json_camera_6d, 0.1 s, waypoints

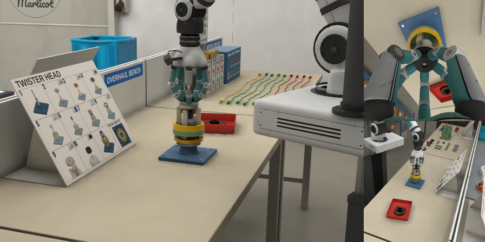R 21 -71 1573, -1 97 24, 4 -24 97, 29, tips 0 -23 146, 21 -7 146, 14 19 146, -13 18 146, -21 -7 146. Camera 490, 1 -97 -24
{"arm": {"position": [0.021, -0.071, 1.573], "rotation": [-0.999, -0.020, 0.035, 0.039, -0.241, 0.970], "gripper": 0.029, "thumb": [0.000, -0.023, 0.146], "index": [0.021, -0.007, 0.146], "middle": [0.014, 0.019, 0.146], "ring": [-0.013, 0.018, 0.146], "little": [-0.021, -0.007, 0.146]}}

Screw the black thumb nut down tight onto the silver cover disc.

{"arm": {"position": [0.021, -0.072, 1.573], "rotation": [-0.777, -0.163, 0.609, 0.630, -0.180, 0.756], "gripper": 0.015, "thumb": [0.000, -0.010, 0.140], "index": [0.005, 0.000, 0.137], "middle": [0.004, 0.003, 0.137], "ring": [-0.003, 0.003, 0.136], "little": [-0.005, -0.002, 0.137]}}
